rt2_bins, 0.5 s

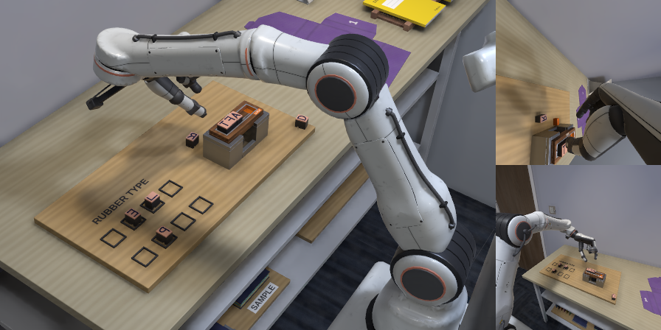R 640 -126 153, -44 -46 -78, 68 -73 5, 31, tips 21 30 177, 21 104 178, 9 61 105, -14 57 93, -31 55 84. Base. Camera -112 888 1106, 39 -63 -67, -83 -55 4

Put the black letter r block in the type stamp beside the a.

0 140 135 101 129 130 57 197 128 128 128 128 128 128 128 128 128 128 128 128 128 128 128 128 128 128
